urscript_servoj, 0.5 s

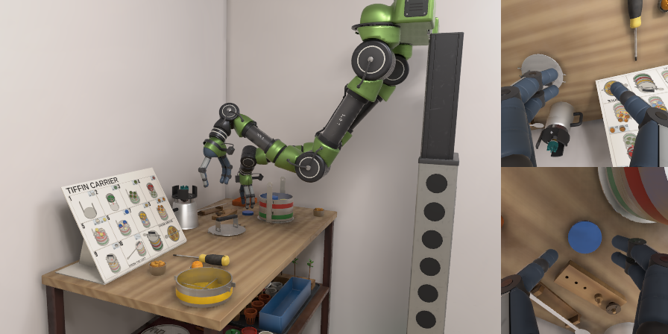R joints -13 32 53 -37 -69 -114, 676 -153 872, -5 -3 -100, -70 71 1, 67, tips 0 -43 145, 12 42 146, -12 42 147. L joints 1 22 101 -37 -104 -126, 591 294 1056, -1 -1 -100, 34 94 -2, 65, tips 0 42 146, 12 -41 147, -12 -40 147. Torso joints 719. Base. Camera -139 1613 1342, 41 -90 -15, -91 -41 2
servoj([-0.2221, 0.5585, 0.9323, -0.6480, -1.2058, -1.9944]) # right
rq_move(119) # right
set_thumb([0.000, -0.043, 0.145]) # right
set_index([0.012, 0.042, 0.146]) # right
set_middle([-0.012, 0.042, 0.147]) # right
servoj([0.0183, 0.3896, 1.7564, -0.6527, -1.8068, -2.2045]) # left
rq_move(123) # left
set_thumb([0.000, 0.042, 0.146]) # left
set_index([0.012, -0.041, 0.147]) # left
set_middle([-0.012, -0.040, 0.147]) # left
set_torso([0.719])
set_base([0.000, 0.000, 0.0000])

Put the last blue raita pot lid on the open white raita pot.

servoj([-0.2242, 0.5968, 0.7571, -0.6923, -1.0968, -1.8964]) # right
rq_move(118) # right
rq_move(121) # left
set_middle([-0.012, -0.041, 0.147]) # left
set_base([0.000, 0.000, 0.0003])
